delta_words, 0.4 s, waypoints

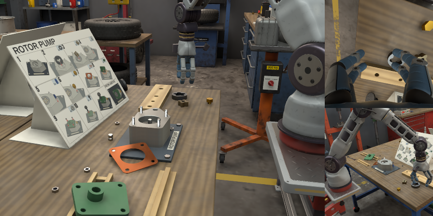R 94 337 1278, 0 100 2, 10 2 -99, 64, tips 18 -40 147, 18 40 146, -18 40 146, -18 -40 146. Base. Camera 405, 0 34 94, 100 -1 0

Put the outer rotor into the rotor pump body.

R left 25 down 8 near 63 cw 2 open 1t500500500i500501501m500501501r500499501 B500500500
